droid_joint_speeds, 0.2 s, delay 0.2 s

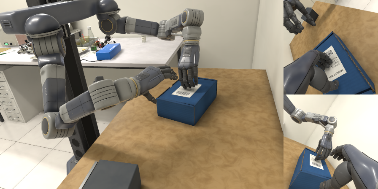R joints 50 44 -37 85 102 -83 -54, 515 -176 918, 21 64 -74, 31 68 67, 81, tips 15 -2 124, 21 95 125, 4 94 126, -12 94 122, -27 93 107. L joints 13 80 -65 63 83 -87 -52, 559 15 865, 15 22 -97, 10 97 23, 51, tips 15 -16 125, 21 -88 126, 4 -78 126, -12 -78 122, -27 -81 110. Torso joints 439. Base. Camera 788 -777 1246, -45 77 -46, 89 45 -12

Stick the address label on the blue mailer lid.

[0.38, 0.30, -0.14, 0.93, -0.66, -0.44, 1.23, 0.13, 0.000, 0.000, 0.000, 0.000, 0.000, 0.000, 0.000, 0.000, 0.000, 0.000, 0.000, 0.000, -0.001, 0.010, -0.001, -0.09, 0.06, 0.03, -0.03, 0.00, -0.03, 0.07, 0.50, 0.000, 0.000, 0.000, 0.001, 0.008, -0.003, 0.000, 0.000, 0.000, 0.000, 0.000, 0.000, 0.000, 0.000, 0.000, 0.000, 0.000, 0.000, 0.00]
